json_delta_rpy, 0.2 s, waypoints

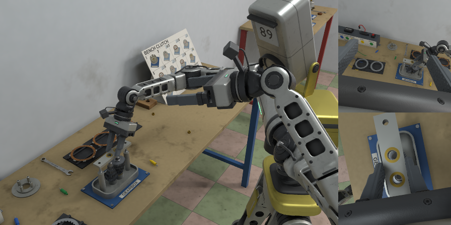R 607 -25 154, 25 43 -87, 86 -50 0, 33. L 345 260 570, 90 -31 -29, -36 -93 -11, 110. Base. Camera 319 958 956, 7 -84 -54, -100 -8 -1

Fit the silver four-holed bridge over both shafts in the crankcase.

{"right": {"position": {"x": 0.0, "y": 0.0, "z": -13.0}, "grip": 0.00}, "left": {"position": {"x": -0.2, "y": 0.0, "z": 0.1}}, "base": {"forward": 0.1, "left": 0.0, "turn_left": 0.0}}
